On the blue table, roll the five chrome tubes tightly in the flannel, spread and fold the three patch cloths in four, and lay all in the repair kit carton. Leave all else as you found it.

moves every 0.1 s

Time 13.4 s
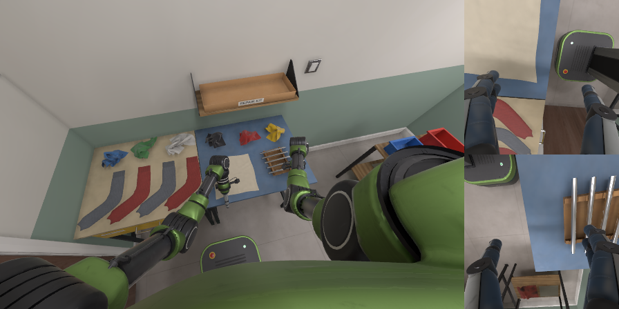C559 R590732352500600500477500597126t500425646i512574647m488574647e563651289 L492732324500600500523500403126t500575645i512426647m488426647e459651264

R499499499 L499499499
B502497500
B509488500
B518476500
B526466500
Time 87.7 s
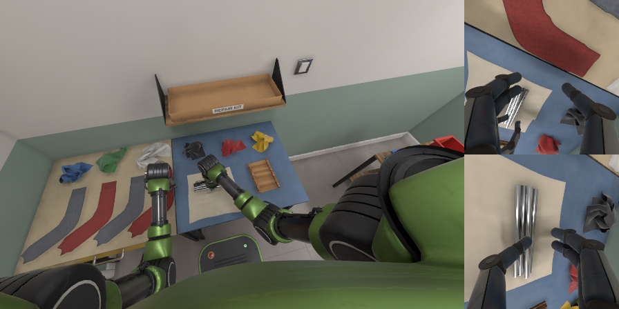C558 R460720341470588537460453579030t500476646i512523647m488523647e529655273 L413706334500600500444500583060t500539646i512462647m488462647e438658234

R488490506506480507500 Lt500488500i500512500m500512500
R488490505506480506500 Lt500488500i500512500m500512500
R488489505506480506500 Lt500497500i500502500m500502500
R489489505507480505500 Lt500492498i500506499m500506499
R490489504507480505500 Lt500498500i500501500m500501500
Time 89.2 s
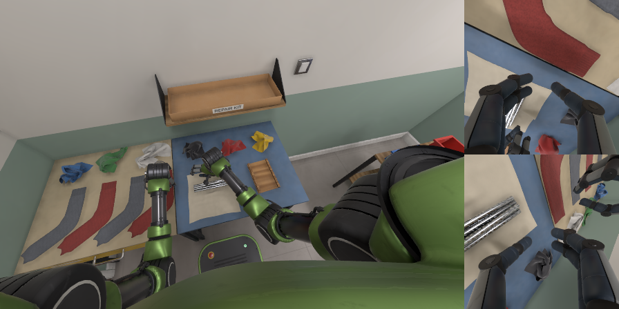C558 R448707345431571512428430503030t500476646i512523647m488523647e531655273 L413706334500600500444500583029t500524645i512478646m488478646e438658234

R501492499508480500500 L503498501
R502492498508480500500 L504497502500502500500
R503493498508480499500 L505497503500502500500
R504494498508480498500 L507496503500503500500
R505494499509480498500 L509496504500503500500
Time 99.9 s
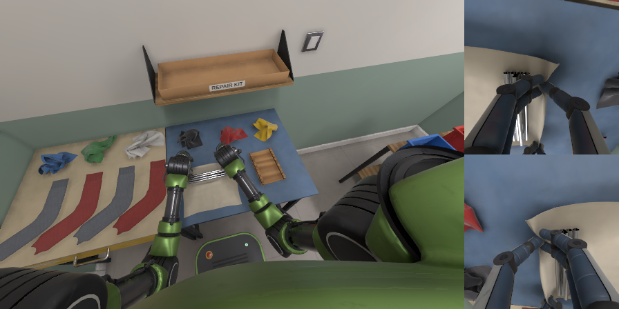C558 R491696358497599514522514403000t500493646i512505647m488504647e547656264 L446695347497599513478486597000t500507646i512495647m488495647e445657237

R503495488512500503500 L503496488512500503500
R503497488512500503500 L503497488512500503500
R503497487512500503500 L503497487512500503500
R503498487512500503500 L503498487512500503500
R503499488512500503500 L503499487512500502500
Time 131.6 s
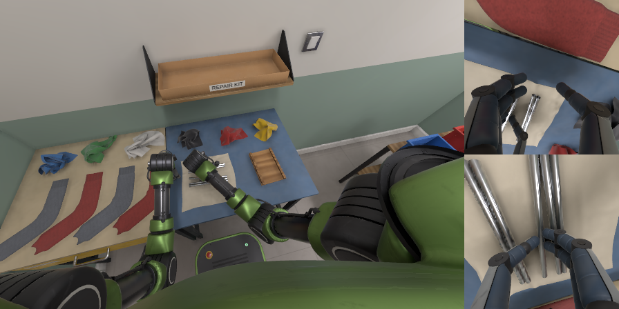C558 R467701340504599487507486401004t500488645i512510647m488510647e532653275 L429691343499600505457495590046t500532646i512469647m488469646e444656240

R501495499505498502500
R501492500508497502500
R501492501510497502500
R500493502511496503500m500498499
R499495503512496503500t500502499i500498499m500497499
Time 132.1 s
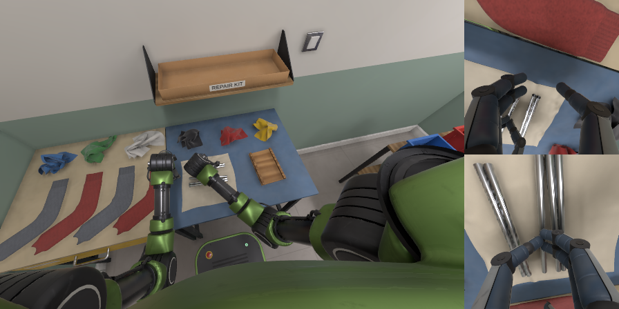C558 R467699341501600498511498401000t500494643i512506646m488505645e535654271 L429691343499600505457495590046t500532646i512469647m488469646e444656240

R498497506512496503500t500503499
R498498508512497503500t500504499i500497499m500497499
R498498510513497503500t500504499i500497499m500497499
R498498509513497503500
R499499507513496502500t500501500i500499500m500498500
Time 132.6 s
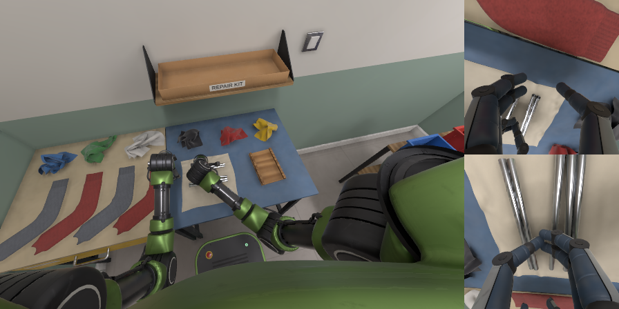C558 R466698345497599516516517403000t500495643i512505645m488504645e539655267 L429691343499600505457495590046t500532646i512469647m488469646e444656240

R499501506512497502500t500499501i500501501m500500501
R500505505511497502500
R500508503510498502500i500499500m500499500
R500507501507498502500t500502499i500498499m500497499
R500504499t500505498i500495498m500495498
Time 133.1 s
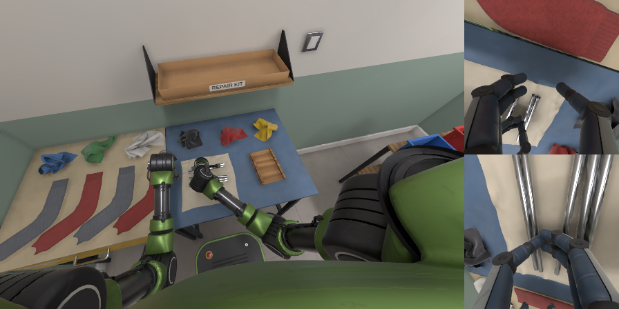C558 R465700348493595531519532407000t500494644i512505646m488504646e543656264 L429691343499600505457495590046t500532646i512469647m488469646e444656240

R500502499502500501500t500506497i500495498m500494498
Rt500501500i500499500m500499500
hold
hold
R501498499499500500500t500500501i500501500
R501496499498500500500t500490502i500511502m500510502
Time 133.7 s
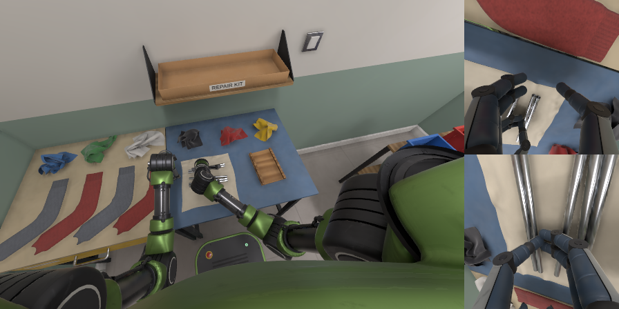C558 R465701347492594533519533408000t500494645i512505646m488504646e543656263 L429691343499600505457495590046t500532646i512469647m488469646e444656240

R500494500497500500500t500478502i500526502m500526502
R500493500496501499500t500467501i500530501m500531501
R500492500495501499500t500472500i500530499m500531499
R501492500494501499500t500480498m500521498
R502493500494501499500t500490499
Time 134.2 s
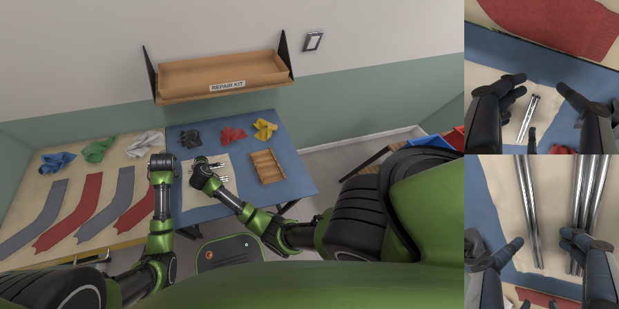C558 R465698348494596527519527406061t500460646i512539647m488539647e541656265 L429691343499600505457495590046t500532646i512469647m488469646e444656240

R502494500494501499500t500495499
R502496500494501499500
R501498500494501499500
R501499500494501499500
R502499500494501499500
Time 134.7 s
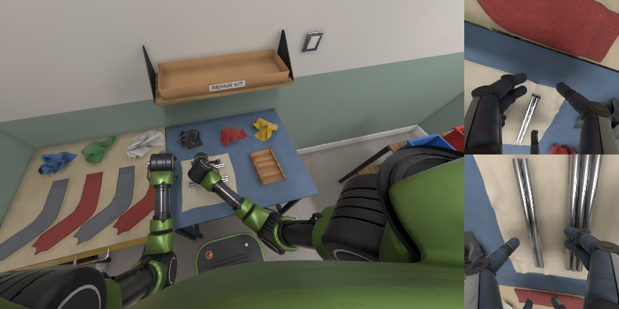C558 R466697348495598518518518403071t500455645i512544647m488544646e539655268 L429691343499600505457495590046t500532646i512469647m488469646e444656240

R503499501494502499500
R503499501495502498500
R503499501495502498500
R503499500494501499500
R504499500494501499500
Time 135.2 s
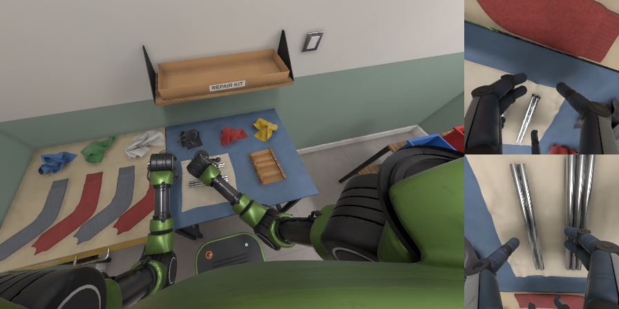C558 R467696348498599510516511402071t500455645i512544647m488544646e536654271 L429691343499600505457495590046t500532646i512469647m488469646e444656240

R504500500494501499500
R504499501494502499500
R504499501494502499500
R504499501495501499500
R505500500495501499500
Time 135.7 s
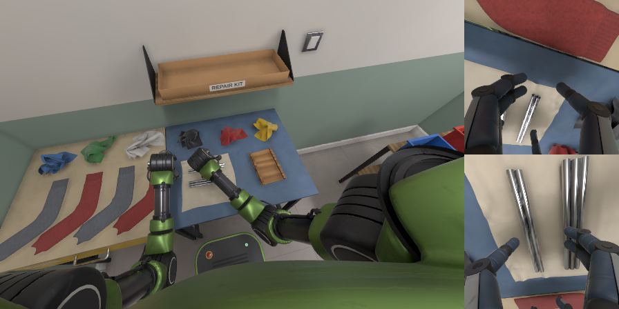C558 R468697348499600500513500401071t500455645i512544647m488544646e534653273 L429691343499600505457495590046t500532646i512469647m488469646e444656240

R504500500496501499500
R503499500497501499500
hold
hold
hold
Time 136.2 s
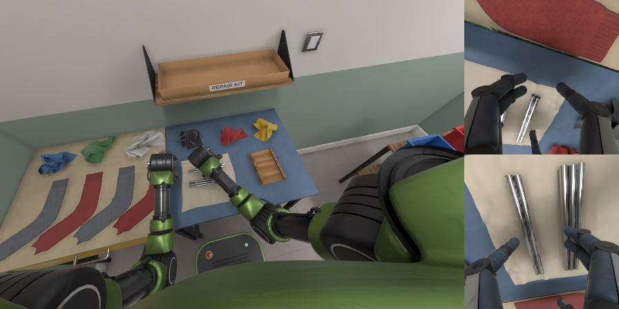C558 R469697348501600496512496401071t500455645i512544647m488544646e533653275 L429691343499600505457495590046t500532646i512469647m488469646e444656240

R500501499
R500503499
R501505499
R501507500
R501508500
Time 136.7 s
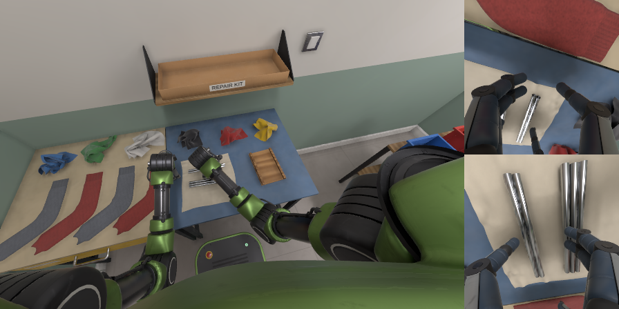C558 R469699348501600496512496401071t500455645i512544647m488544646e534653275 L429691343499600505457495590046t500532646i512469647m488469646e444656240

R501508499
R500506499
R500505499
hold
hold
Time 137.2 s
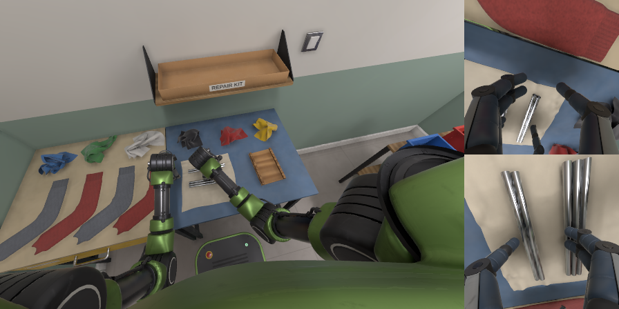C558 R469700349501600496513495401072t500455645i512544646m488544646e533653275 L429691343499600505457494590046t500532646i512469647m488469646e444656241

Rm500499501
hold
Ri500499501
R501503498
R501500498
R501496498
R501490498
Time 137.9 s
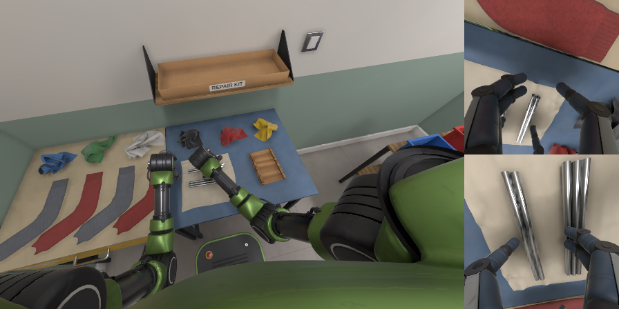C558 R469700349501600495512495401071t500455645i512543647m488543647e533653275 L429691343499600505457495590046t500532646i512469647m488469646e444656241

R501486497
R501488497
R501493498
hold
hold
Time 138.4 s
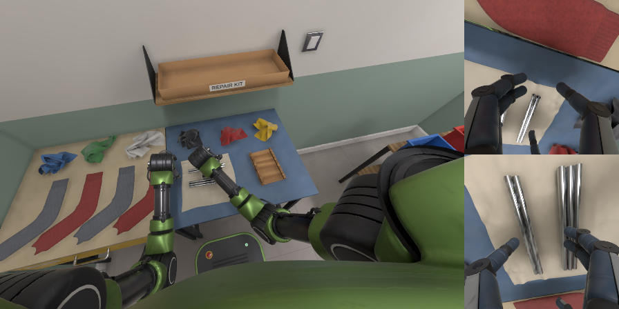C558 R469696348501600496512496401071t500455645i512543647m488543647e534653274 L429691343499600505457494590046t500532646i512469647m488469646e444656240

hold
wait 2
R500499498499500500500t500509500i500492500m500492500
R501499497498500500500t500512500i500488500m500488500
R501499495496499500500t500512500i500488499m500488499
R502499493495499499500t500512500i500488499m500488499
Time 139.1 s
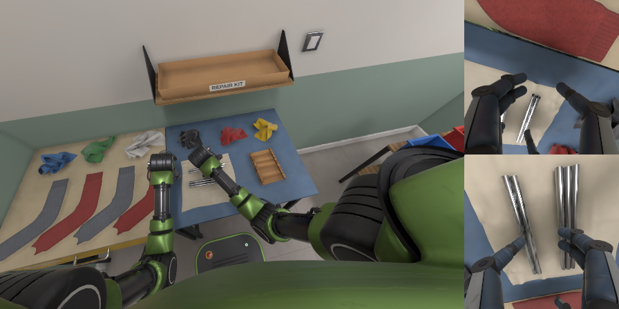C558 R470696347501600493513493401048t500467645i512532647m488532647e533653275 L429691343499600505457495590046t500532646i512469647m488469646e444656240

R501499491494499499500t500512500i500487500m500488500
R502499490493499498500t500512500i500488500m500488500
R502499490493499498500t500511500i500488500m500488500
R502499490493499499500t500503499i500498499m500498499
R502499490493499499500t500507498i500495499m500495499
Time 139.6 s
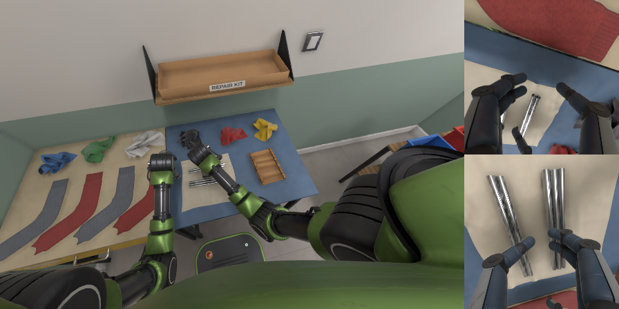C558 R470696343503599484514484402020t500481645i512518646m488518646e532653276 L429691343499600505457495590046t500532646i512469647m488469646e444656240

R502498490493499499500t500501500i500499500m500499500
R502498490493499498500t500506499i500495499m500495499
R502499490493499498500t500508497i500493498m500493498
R501499490492498499500t500500501i500499500m500500501
R502499490492498499500t500503500i500497500m500498500
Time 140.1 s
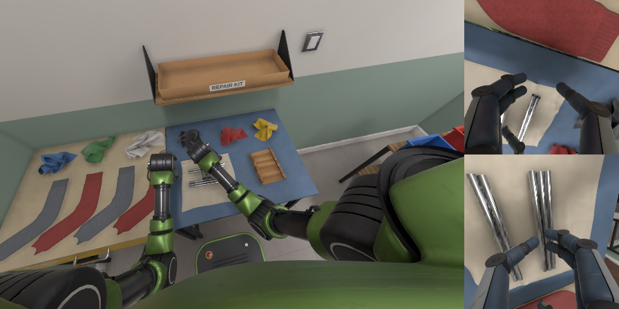C558 R471695338506596472516472405010t500487644i512513645m488514646e531652277 L429691343499600505457495590046t500532646i512469647m488469646e444656240

R502498490493499499500t500497502i500502501m500502501
R502499490493499498500t500497501i500502501m500501501
R501499490493499498500
R501499491494499499500
R501499493495499499500
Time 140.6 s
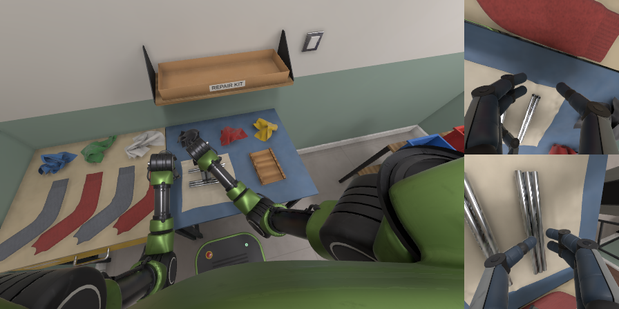C558 R471695334509592463516462409015t500484645i512515646m488516647e530651279 L429691343499600505457495590046t500532646i512469647m488469646e444656240

R501499494
R501499496498500500500
R501499498499500500500
hold
hold
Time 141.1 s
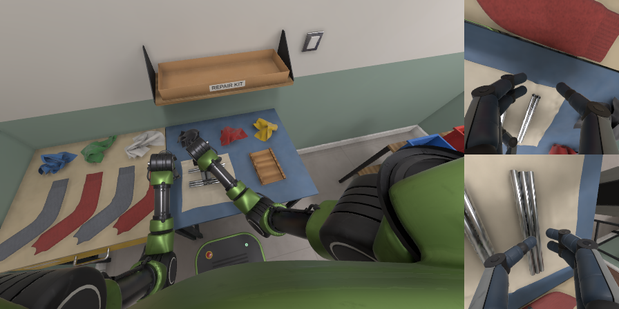C558 R471695333509591461516460410015t500484645i512515646m488516647e530651279 L429691343499600505457495590046t500532646i512469647m488469646e444656240

hold
R501501499
R501502499
R501504499
R501505499
R500506499
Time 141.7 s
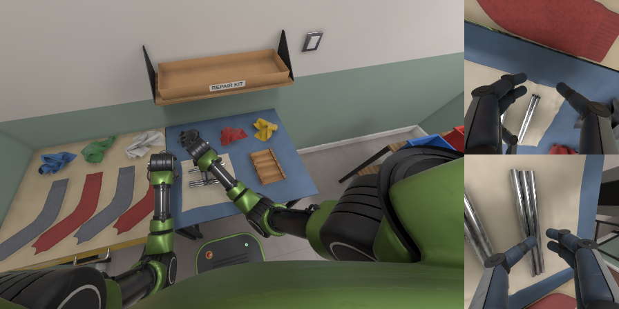C558 R471696333509591461516460410015t500484645i512515646m488516647e530651279 L429691343499600505457495590046t500532646i512469647m488469646e444656240

R500506499
R500505499
R501503499
R501502499
hold
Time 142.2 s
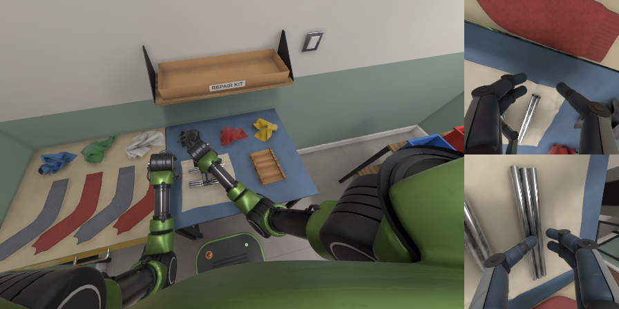C558 R471698333509591461516460410014t500484645i512515646m488516647e530651279 L429691343499600505457495590046t500532646i512469647m488469646e444656240

hold
hold
Rt500498501
hold
R500500500t500497501
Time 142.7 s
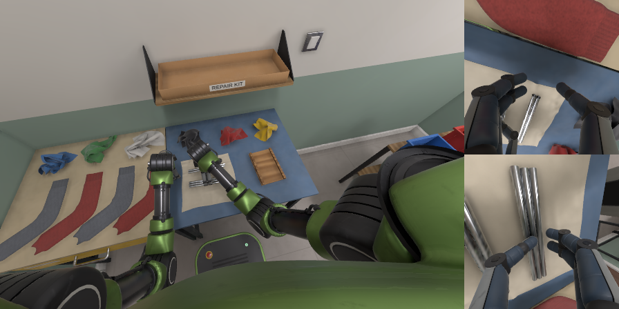C558 R471698333509591461516460410014t500485645i512515646m488516647e530651279 L429691343499600505457495590046t500532646i512469647m488469646e444656240

R500500501
R500499503t500497501
R500499504
R499500506t500496501
R499500506
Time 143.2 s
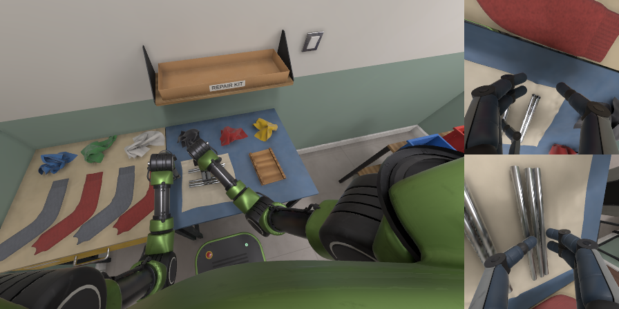C558 R471698335509591461516460410014t500484645i512515646m488516647e529651280 L429691343499600505457495590046t500532646i512469647m488469646e444656240

R499500507
R499500507
R499500507t500497502
R499501507
R499502507
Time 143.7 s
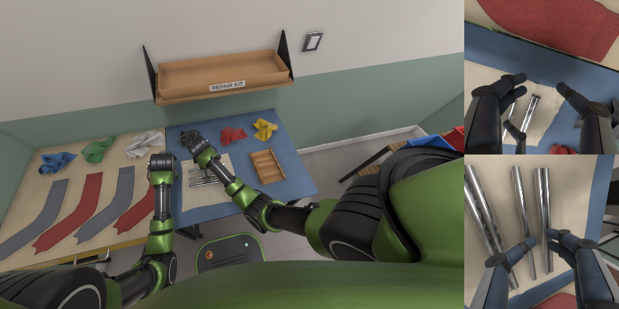C558 R470698338509591461516460410014t500485646i512515646m488516647e528650282 L429691343499600505457495590046t500532646i512469647m488469646e444656240

R499502507t500496501
R499503507
R499503506t500494501
R499503505
R499503504t500492502
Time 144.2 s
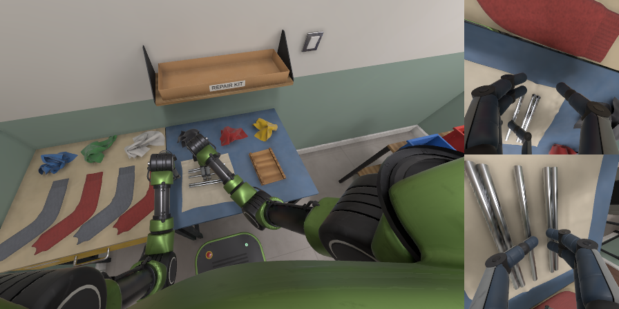C558 R469699341509592461516460410012t500486644i512515646m488516647e526649285 L429691343499600505457495590046t500532646i512469647m488469646e444656240

hold
Rt500491503
Rt500490503
hold
Rt500489503
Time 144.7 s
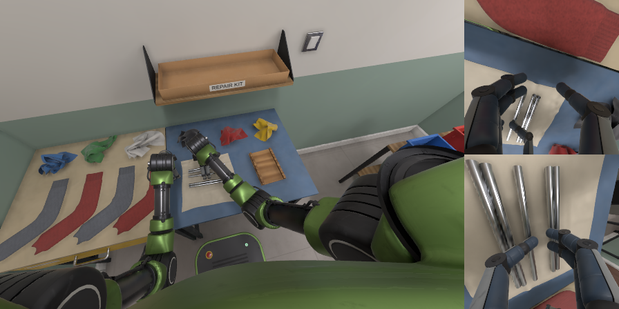C558 R469699342509592461517460410012t500486644i512515646m488516647e526648285 L429691343499600505457494590046t500532646i512469647m488469646e444656241

Rt500489504
Rt500489504
Rt500488504
hold
hold
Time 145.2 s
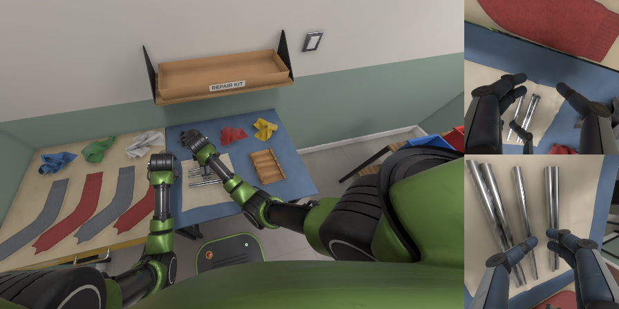C558 R469699342509592461517460410013t500486645i512515646m488516647e526648285 L429691343499600506457494590046t500532646i512469647m488469646e444656241

Rt500487503
hold
Rt500486503
hold
hold
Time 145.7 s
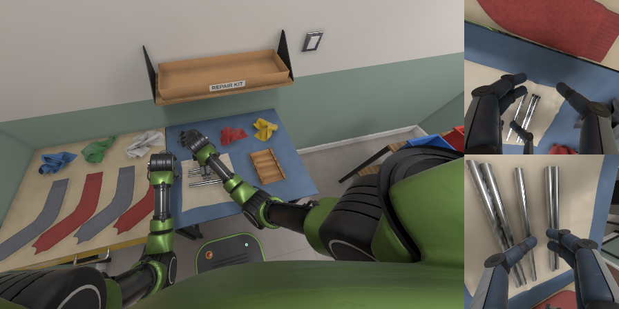C558 R469698342509592461517460410014t500484645i512515646m488516647e526648285 L429691343499600505457494590046t500532646i512469647m488469646e444656241

Rt500486504
hold
hold
hold
hold
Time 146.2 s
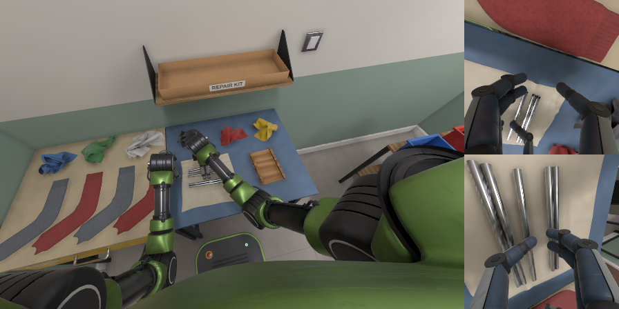C558 R469698342509592461517460410014t500484645i512515646m488516647e526648286 L429691343499600506457494590046t500532646i512469647m488469646e444656241

hold
Rt500486503
hold
hold
Rt500486504
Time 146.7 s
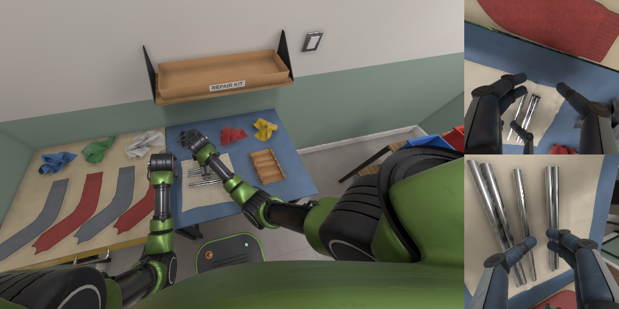C558 R469698342509592461517460410015t500484645i512515646m488516647e526648286 L429691343499600505457494590046t500532646i512469647m488469646e444656241

hold
hold
hold
hold
hold
Rt500485503
